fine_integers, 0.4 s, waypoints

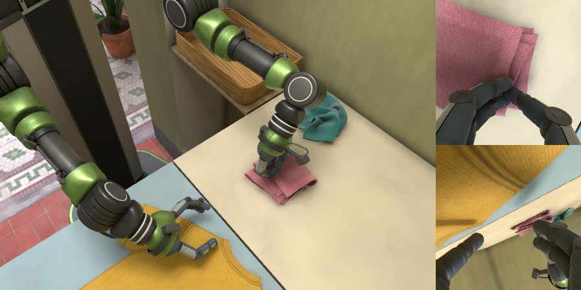R 478 -147 45, 41 74 -53, -73 61 29, 60, tips 0 -39 146, 12 38 147, -12 38 147. L 526 56 45, -1 -3 -100, -24 -97 3, 0, tips 0 5 145, 12 -4 147, -12 -4 147. Base. Camera 683 -412 776, -33 51 -79, 84 54 0
47799,-14749,4490,-7890,21105,8107,6008,0,-3929,14565,1151,3793,14674,-1152,3786,14653,52603,5569,4497,30931,-3711,-119,0,0,471,14532,1152,-384,14684,-1151,-367,14672,0,0,0

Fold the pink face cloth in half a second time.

47809,-14761,4480,-7890,21103,8107,6075,0,-3958,14567,1152,3831,14677,-1151,3842,14657,52807,5743,4850,31071,-3868,-21,0,0,329,14507,1151,-249,14615,-1151,-300,14646,23,-23,1
